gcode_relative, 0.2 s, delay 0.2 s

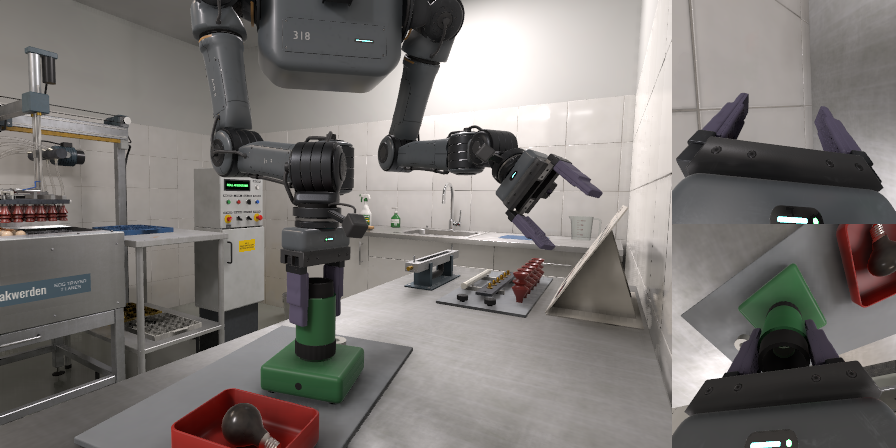R 383 -78 114, -1 0 -100, 59 -80 0, 57. L 415 301 253, 81 11 -58, -54 -26 -80, 94. Base. Camera 957 -158 282, -98 18 -7, 18 98 1

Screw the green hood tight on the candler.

T1 G91 G1 X0.0 Y0.0 Z0.0 A-0.2 B0.1 C-0.3 S71.4
